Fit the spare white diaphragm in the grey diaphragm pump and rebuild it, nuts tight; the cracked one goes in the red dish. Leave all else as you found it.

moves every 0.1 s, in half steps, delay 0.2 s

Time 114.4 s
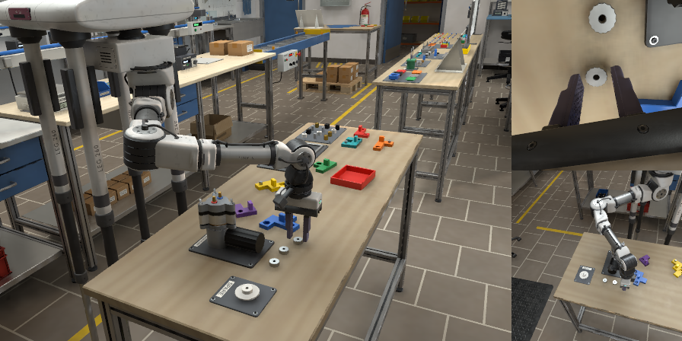C523 R523653503500600500408500538032e435583486

R430414501498576500528
R416418501500588500500e412444497
R412426501500594500500e412444503
R410432501500594500500e408450510
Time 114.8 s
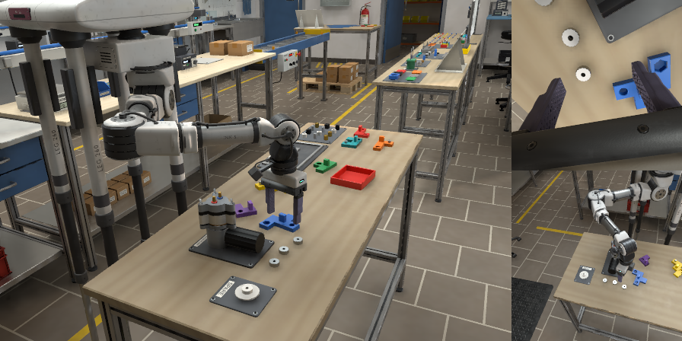C523 R512637503500600500431500573076e426577485

R408438504500594500500e404456516
R400442502500594500500
R396448504500592500500
R404462504500576500500
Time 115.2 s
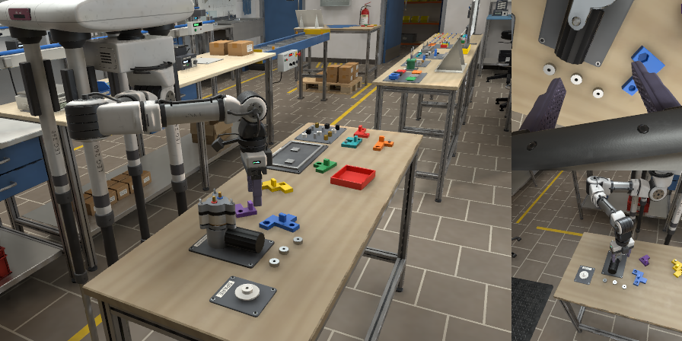C523 R494623504501600500490500599076e407566487

R418482503500558502500e417480533
R444510501502538502500e444490525
R470538500502522500500
R490562500500510500500
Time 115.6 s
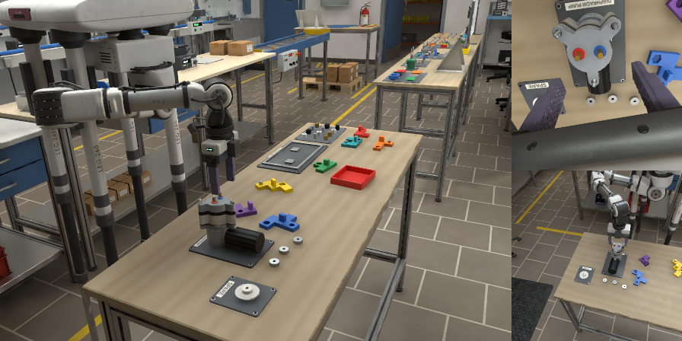C523 R475617504500600499539501592076e387561493

R498574500
R500568500
R500554500
R500544500
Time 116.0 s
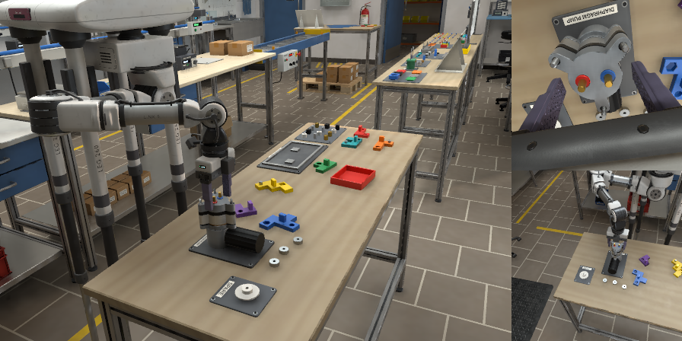C523 R473631504500600500545500589076e383567494

R500538500500500500460e504510498
R500524500500500500460e502506498
R500508500500500500460
hold
